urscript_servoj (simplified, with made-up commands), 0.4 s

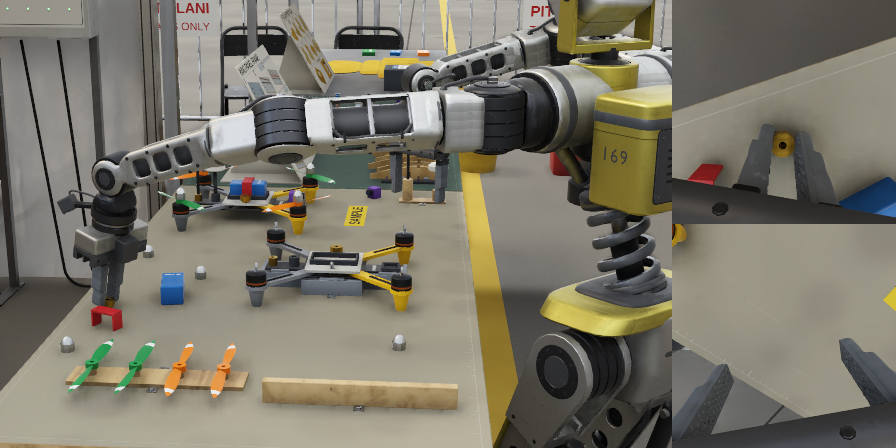R joints 100 9 -108 81 -77 75 -31, 465 3 94, 1 0 -100, 99 17 1, 96. L joints 90 65 -120 41 -64 59 -11, 465 645 22, 19 7 -98, 31 -95 0, 19. Torso joints 421. Base. Camera -1071 1308 619, 78 -56 -28, -59 -81 0
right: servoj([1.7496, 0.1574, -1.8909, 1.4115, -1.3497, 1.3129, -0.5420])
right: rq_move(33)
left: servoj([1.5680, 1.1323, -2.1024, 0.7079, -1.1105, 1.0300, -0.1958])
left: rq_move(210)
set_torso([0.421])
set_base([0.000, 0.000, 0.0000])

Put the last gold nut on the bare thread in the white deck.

left: servoj([1.8875, 1.3312, -2.1893, 1.2219, -1.4607, 1.1398, 0.4260])
left: rq_move(254)
